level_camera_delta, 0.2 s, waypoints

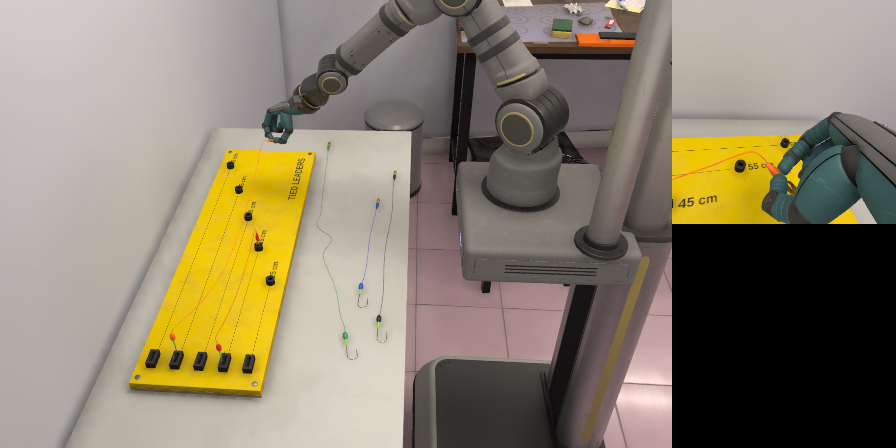R -169 776 1258, -30 91 -29, -69 0 73, 0, tips 15 31 90, 16 46 91, 6 37 55. Base. Camera 935, -3 63 78, 100 4 0

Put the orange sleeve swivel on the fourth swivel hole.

R467501505497503503501t501503499i501496498m500500500 B499499500
